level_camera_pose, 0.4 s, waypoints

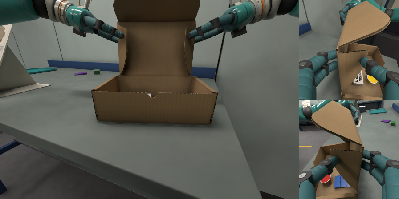R 118 -34 390, -93 36 7, 11 9 99, 39, tips 0 -28 145, 12 28 147, -12 27 147. L -83 -34 405, 93 37 -6, -3 -10 -99, 39, tips 0 29 146, 12 -28 147, -12 -27 146. Base. Head 4 22. Camera 154, 0 38 93, 100 0 0
R529491347407536507511509599039t500500500i500500500m500500500 L479491351593537494497490401039t500500500i500500500m500500500 B500500500 E500500

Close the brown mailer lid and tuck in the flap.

R529491347407536507511509599030t500505499i500495500m500495500 L479491351593537494497490401032i500508500m500508500 E500499
